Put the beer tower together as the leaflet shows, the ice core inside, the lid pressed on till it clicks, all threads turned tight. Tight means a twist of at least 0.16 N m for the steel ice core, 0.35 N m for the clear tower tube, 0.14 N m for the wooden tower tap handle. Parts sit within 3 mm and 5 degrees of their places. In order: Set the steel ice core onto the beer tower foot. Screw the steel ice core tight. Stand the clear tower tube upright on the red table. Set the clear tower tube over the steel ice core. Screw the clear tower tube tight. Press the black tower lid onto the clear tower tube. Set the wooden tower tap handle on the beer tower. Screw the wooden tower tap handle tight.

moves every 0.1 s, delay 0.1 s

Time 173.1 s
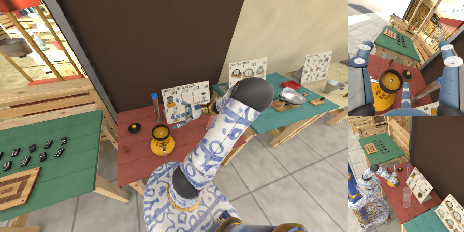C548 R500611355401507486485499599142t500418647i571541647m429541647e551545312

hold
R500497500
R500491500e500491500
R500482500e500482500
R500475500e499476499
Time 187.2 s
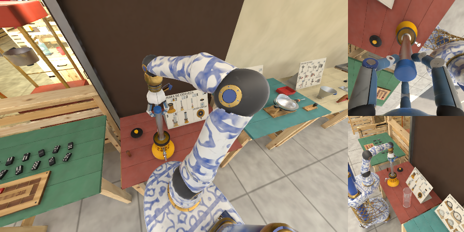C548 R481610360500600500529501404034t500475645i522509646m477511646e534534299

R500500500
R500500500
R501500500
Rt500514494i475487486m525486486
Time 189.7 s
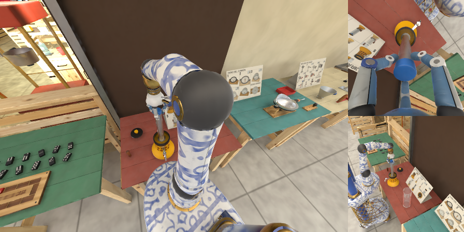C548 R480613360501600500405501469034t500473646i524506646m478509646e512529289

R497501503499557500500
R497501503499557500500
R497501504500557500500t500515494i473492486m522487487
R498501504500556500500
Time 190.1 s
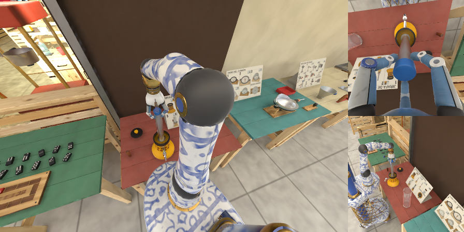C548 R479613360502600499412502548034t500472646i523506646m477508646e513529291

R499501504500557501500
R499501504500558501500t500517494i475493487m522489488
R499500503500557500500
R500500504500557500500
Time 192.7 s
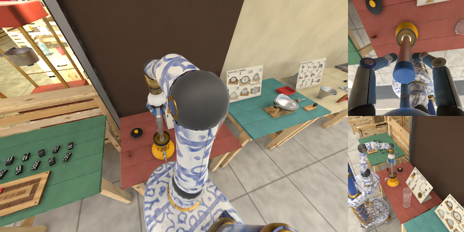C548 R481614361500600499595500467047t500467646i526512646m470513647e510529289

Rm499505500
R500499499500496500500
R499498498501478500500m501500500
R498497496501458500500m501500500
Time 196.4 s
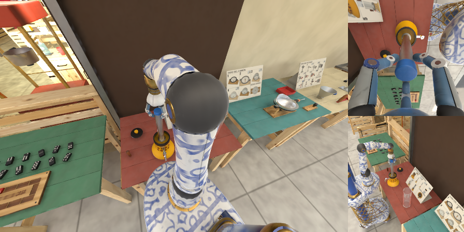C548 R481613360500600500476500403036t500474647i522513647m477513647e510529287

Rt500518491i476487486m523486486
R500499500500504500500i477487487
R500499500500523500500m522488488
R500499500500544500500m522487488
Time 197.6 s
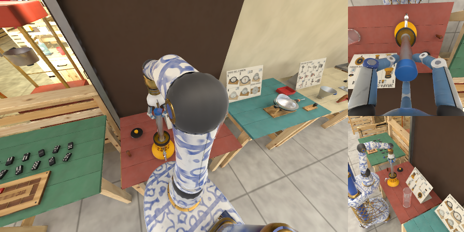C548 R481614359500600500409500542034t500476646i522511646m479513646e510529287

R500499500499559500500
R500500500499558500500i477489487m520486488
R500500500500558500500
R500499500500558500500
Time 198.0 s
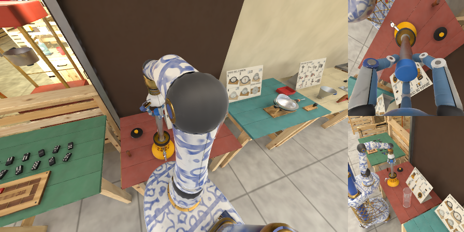C548 R481614359501600500470500596034t500476646i522512646m478513645e509529287

R500499500499558501500
R501500500499558501500
R501500500499558501500
R500499500499558500500
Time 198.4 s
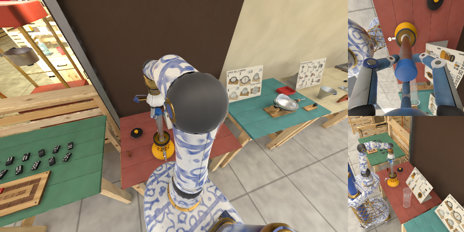C548 R481614360500600500551500586034t500475646i522511646m479513645e510529287

R500499500500558500500
R501500500500558500500
R501500499500558501500
R500500500499558501500
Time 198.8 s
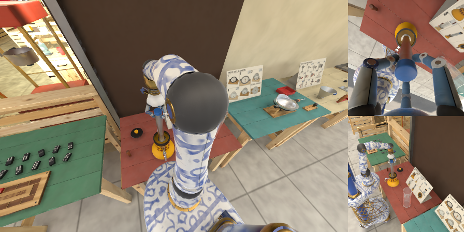C548 R481614360500600500598500520034t500475646i522511646m478513645e510529287

R500500500499558500500
R500500500499554500500
R500499499500535500500
R500499499500514500500
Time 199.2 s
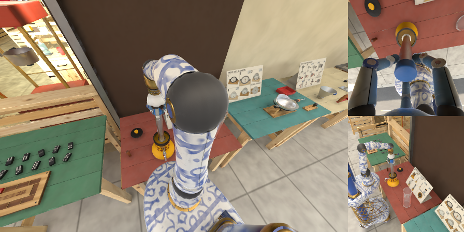C548 R481614360500600500588500452034t500475646i522511646m478513645e510529287

hold
Ri477490488m520486489
Rt500513495i482492492m515489493
Rt500504498i494497498m505496498
Rt500499500i501500500m500501500
R500500500t500499500i501501500m499501500
R500500500t500499500i501501500m499501500
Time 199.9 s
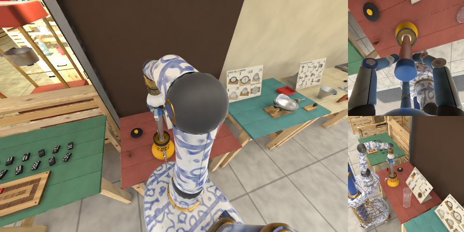C548 R481614360500600500587500450038t500473646i524512646m477514646e510529287

Rt500498500i501501500m498501500
Rt500494500i506504500m495503500
Rt500493500i506505500m494503500
Ri505504500
hold
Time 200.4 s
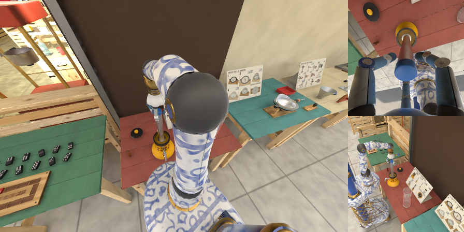C548 R481614360500600500587500450051t500466646i529517646m471517646e510529287

R500500500500497500500m499501501
R500499500500477500500m499501501
R501499500501456500500
R501499500501444500500
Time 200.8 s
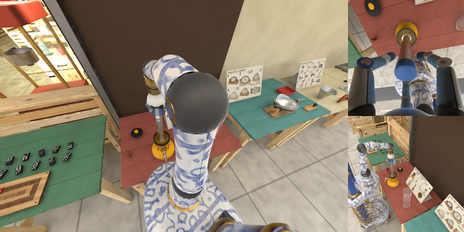C548 R481614360500600500598500480054t500465646i530517646m470518647e510529286

R500500499501442500500t500500501
R500500500501442500500
R500500500501442500500
R500500500500442499500
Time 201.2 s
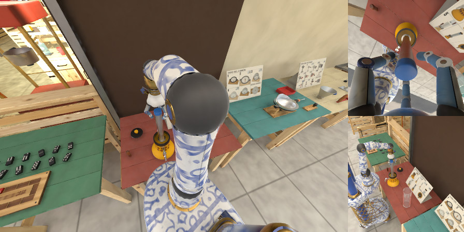C548 R481614359500600500581500559054t500465647i530517646m470518647e510529286

R500500500500443499500
R500500500501443500500
R500499500501442500500
R500499500501442500500
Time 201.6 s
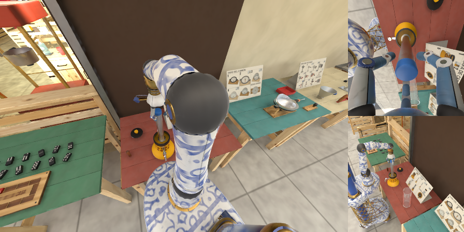C548 R481614359500600500511500599054t500465647i530517646m470518647e510529286

R500500501500442500500
R500500500500443500500
R500500500501443499500
R500500500501442499500
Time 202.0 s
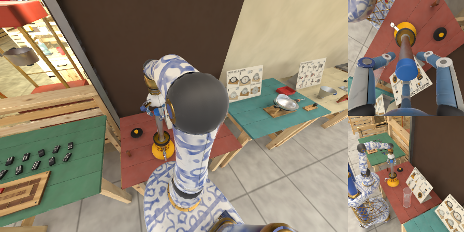C548 R481614359500600500434500575054t500465647i530517646m470518647e510529286

R500500500501442500500
R500500500501442500500
R500500500501443500500
R500500500501442499500
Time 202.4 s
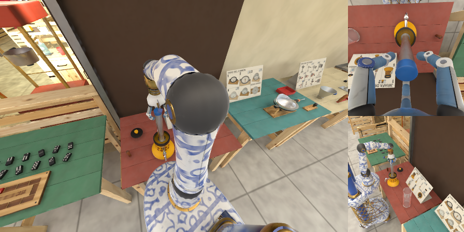C548 R481614359500600500400500502054t500465647i530517646m470518647e510529286

R500500500501442499500
R500499500501442500500
R500499500500442500500
R500500500501443500500
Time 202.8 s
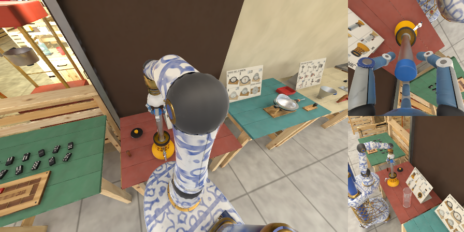C548 R481614360500600500432500427054t500465647i530517646m470518647e510529287

R500500500501446500500
R500500499501465500500
hold
R501500500
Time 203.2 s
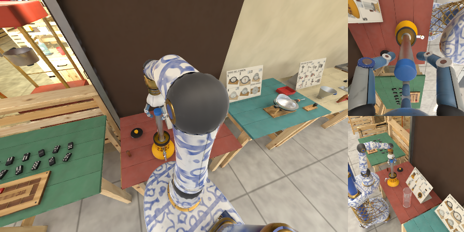C548 R481614359500600500477500403054t500465647i530517646m470518647e510529286

hold
Rt500504500i498499500m503498500
Rt500509500i493496500m507495500
Rt500513500i490494500m511494500
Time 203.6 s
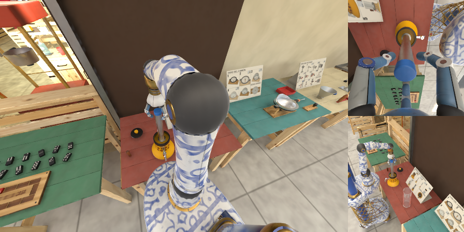C548 R481614359500600500477500403048t500469647i528516647m472516647e510529286

Rt500512500i490494500m511494500
Rt500501500i494497500m505497500
Rt500504498i499499499m503498498
Rt500511495i490494495m512492494
Rt500520492i481490490m521488489
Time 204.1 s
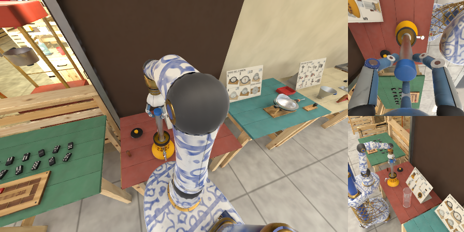C548 R481614359500600500477500403036t500474648i522512647m477513647e510529286

R500500500500503500500t500524489i476487486m526485485
R500499500499523500500
R500499499499544500500t500522490m526484485
R500499499499556500500
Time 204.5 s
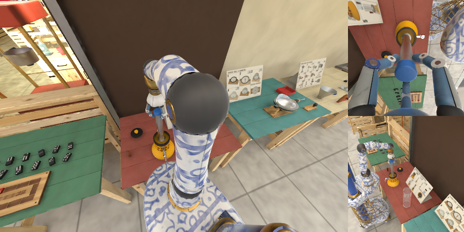C548 R481614360500600500457500410033t500476647i521512646m478514647e510529286

R500499499499558500500t500521490m525483485
R500499500499557500500
R500499500499557500500
R500499500499558500500
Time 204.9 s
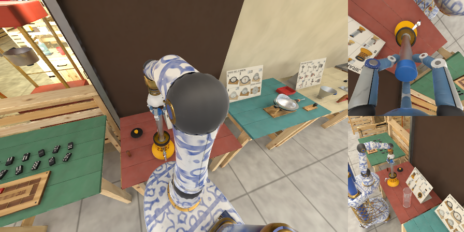C548 R481614359500600500404500471033t500476647i521512646m478514647e510529286

R500500500499558501500
R500500500499558501500
R500499500499558500500
R500500501499558500500
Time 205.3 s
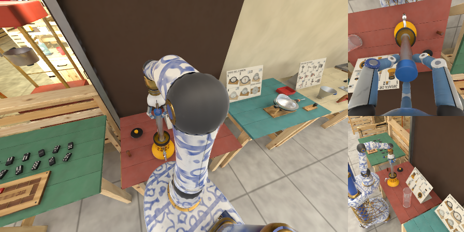C548 R481614359500600500414500551033t500477647i521512646m478514647e510529286

R501500501499558501500
R501500500499559501500i475488487m524482486
R501500500499558500500
R501500500499558500500
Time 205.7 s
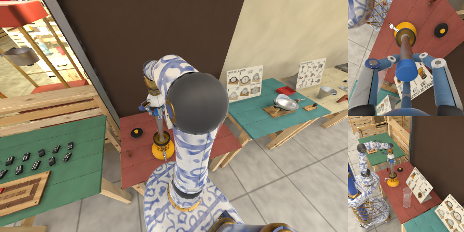C548 R481614359500600500480500598033t500476647i522512646m479514646e510529287

R501500500500558501500
R501500500500558501500
R501500500499558500500
R502500500499557500500
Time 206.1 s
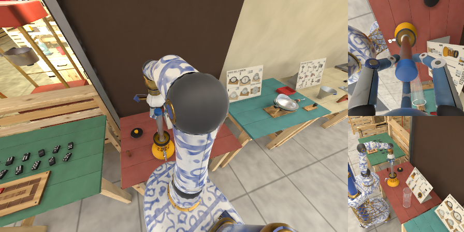C548 R481614359500600500559500581033t500476647i522512646m479514646e510529287

R502500500499558500500
R502500499499558501500
R502500499499558501500i474489486m523481486
R501500499500558500500
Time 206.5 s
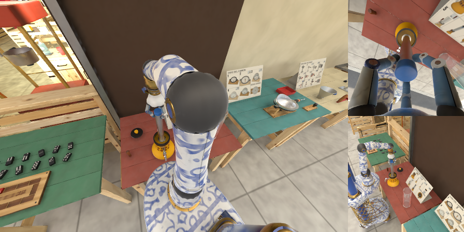C548 R481614359500600500599500511033t500476647i522511646m479514646e510529287

R501500499499555500500
R501500499499535500500
R501500499500514500500
hold
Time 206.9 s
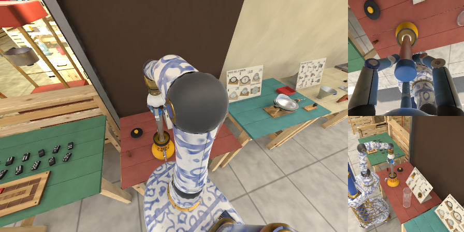C548 R481614360500600500587500451033t500476647i521512646m478513646e510529287

hold
Rt500517493i481491491m518486491
Rt500506498i493497498m507495498
Rt500499500i501500500m499500500
Rt500499500i501501500m499501500
Rt500499500i501501500m499501500
Rt500499500i501502500m498501500
Rt500495499i504503500m495503500
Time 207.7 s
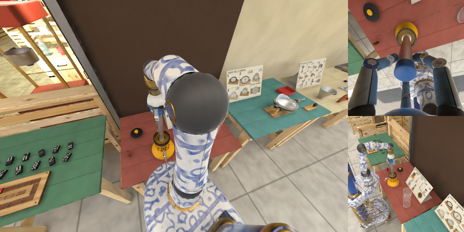C548 R481614360500600500587500450038t500472648i523512646m476514647e510529287

Rt500491499i508506500m493504500
Ri506504500m495503500
Rt500496500
R500500500500496500500
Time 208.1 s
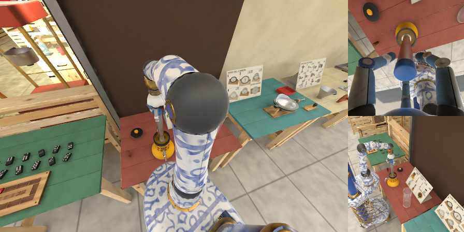C548 R481614359500600500587500450054t500464647i530517646m470517647e510529287

R500499500500477500500t500501500
R500499501500456500500
R500499501501445500500
R500499501501442500500
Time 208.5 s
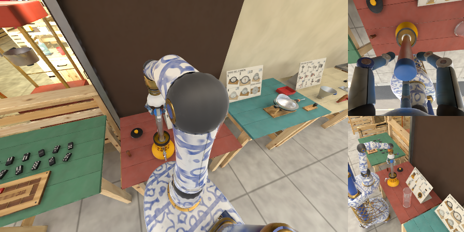C548 R481614360500600500600500490054t500465647i530518646m470517647e510529287

R500499500501443500500
R500500500501442500500
R500500500501442499500
R500500500501442499500
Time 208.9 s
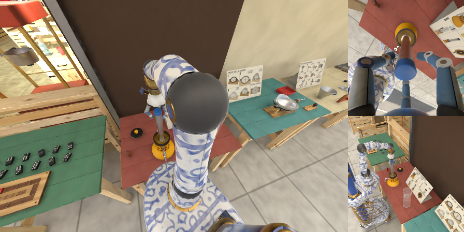C548 R481614360500600500574500567054t500465647i530518647m470517647e510529287

R500500500500442500500
R500500500500442500500
R500500500501443500500
R500500500501442500500
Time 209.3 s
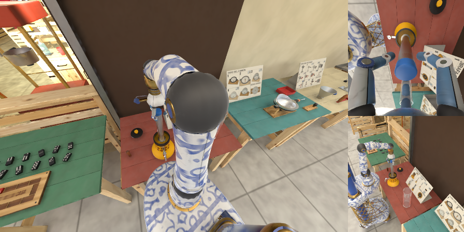C548 R481614360500600500500500600054t500465647i530518647m470517647e510529287

R500500500501443500500
R500500500501443499500
R500500500501442499500
R500499500501442500500
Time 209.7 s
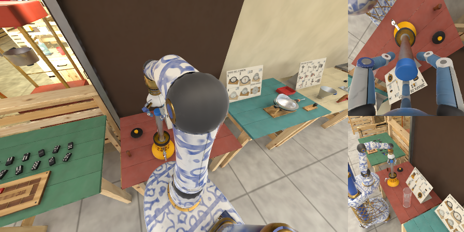C548 R481614360500600500426500568054t500465647i530518646m470517647e510529287

R500500500500442500500
R500500500501442499500
R500500500501442499500
R500499500501443500500
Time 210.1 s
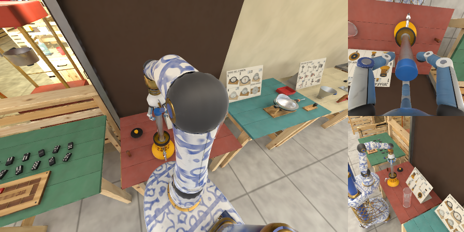C548 R481614360500600500400500491054t500465647i530518646m470517647e510529287

R500500500501443500500
R500500500501442500500
R500500500501441499500
R501500500501445499500
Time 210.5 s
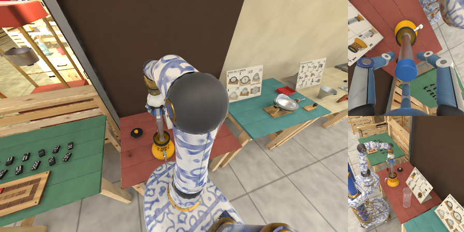C548 R481614360500600500440500420054t500465647i530518646m470517647e510529287

R500500500500466500500
R500499500500487500500
hold
hold
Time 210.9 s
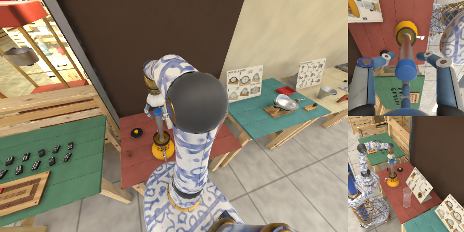C548 R481614360500600500477500403054t500465647i530518646m470517647e510529287

Rt500503500i498499500m503498500
Rt500509500i493496500m508495500
Rt500512500i490494500m511494500
Rt500512500i490494500m511494500
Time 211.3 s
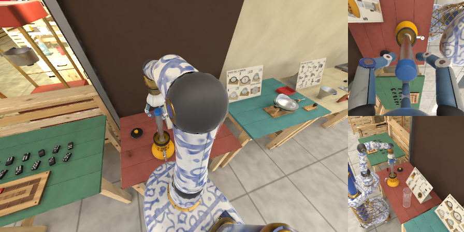C548 R481614360500600500477500403040t500472647i525514647m476514647e510529287

Rt500502499i498499499m503498498
Rt500505497i492496496m510494495
Rt500511494i485492492m517490491
Rt500514494i483490491m519489490
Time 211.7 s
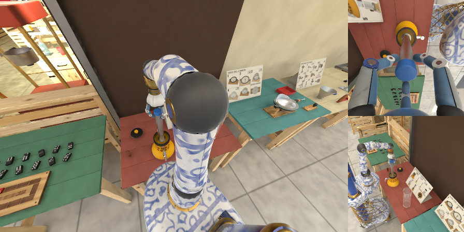C548 R481614360500600500477500403035t500475646i522513646m477513647e510529287

R500500500500504500500m519489490
R500499500500523500500
R500499500499544500500i483491492
R501499500499555501500t500514494i481491491m519488490
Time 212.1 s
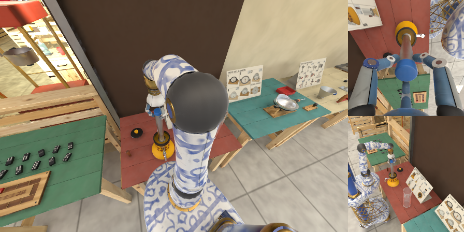C548 R481614360501600500448500415034t500476646i522512646m478513646e510529287

R501499500499557501500t500516493i479490489m522487488
R500499500499559500500i478489488m523486487
R500499500499558500500
R500499500499558500500
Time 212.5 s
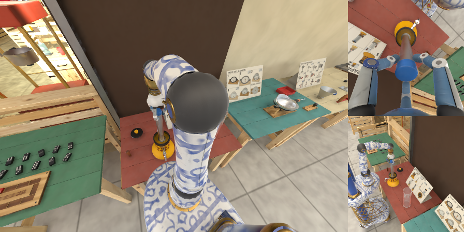C548 R481614360500600500402500481034t500476646i522512646m478513646e510529287

R500499500499559500500
R500500500499558500500
R500500500500558501500
R500499501500557501500
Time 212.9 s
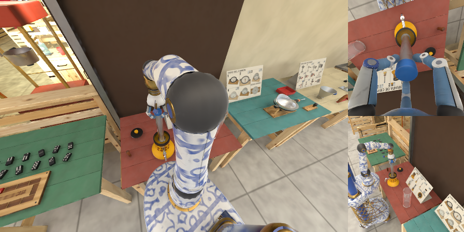C548 R481614360501600500420500560034t500476646i522512646m479513646e510529287

R500500501499557501500
R500500501499558501500
R500500500499558500500i477491489m521486488
R500500500499558500500
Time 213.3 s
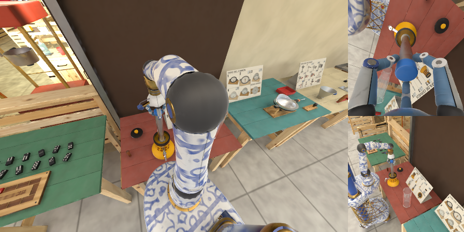C548 R481614360501600500490500600034t500476646i522512646m479513646e510529287

R501500501499559501500
R501500501500558501500
R501500501500557500500
R501500500499558500500
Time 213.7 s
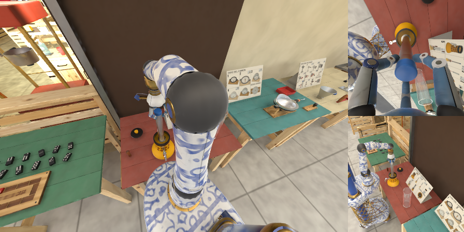C548 R481614360500600500567500574034t500475646i522512645m478512646e510529287

R501500500499559500500
R501500500500558500500
R501500500500558500500
R501500500500559500500
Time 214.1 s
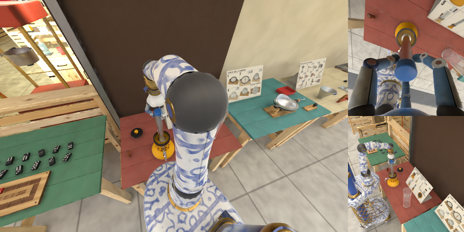C548 R481615360500600500600500500034t500475646i522512645m478512646e510529287

R501500500499555500500
R501500500500535500500t500517492
hold
R500500500500502500500
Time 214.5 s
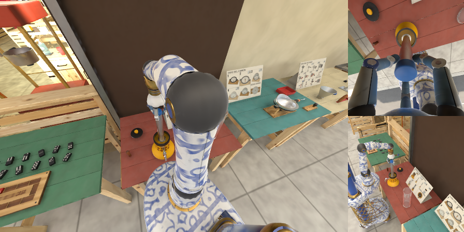C548 R481615360501600500586500450034t500475646i521512645m478512646e510529287

hold
Rt500513495i484493493m517490492
Rt500504499i494497498m506496498
Rt500499500i501500500m499500500
Rt500499500
Rt500498500i501501500m499501500
Rt500498500i502501500m499501500
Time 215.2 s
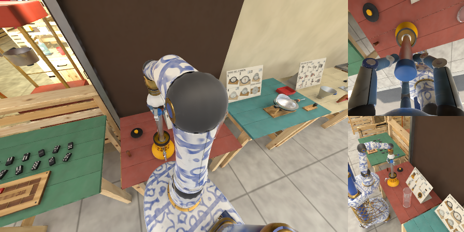C548 R481615360500600500586500450039t500472646i524513646m475513646e510529287

Rt500494500i505503500m495503500
Rt500493500i506504500m494504500
hold
Ri503502501
R500499500500496500500
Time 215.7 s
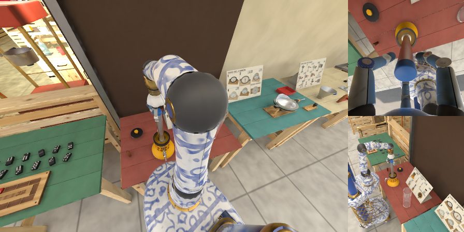C548 R481615360500600500586500450053t500465646i529517646m470516646e510529287

R500499500500477500500m500501500
R500499500501456500500
R500499500501445500500
R501499499501442500500
